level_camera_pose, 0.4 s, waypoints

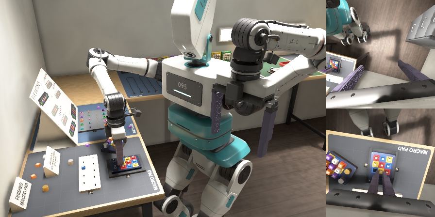R -180 658 892, 0 100 0, 28 0 -96, 13. L 182 366 580, 0 100 0, 65 0 -76, 128. Base. Camera 1492, 0 43 90, 100 1 0
R455664473500600500528500404013 L545592395500600500565500424128 B500500500

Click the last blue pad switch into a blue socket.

R455664473500600500528500404018
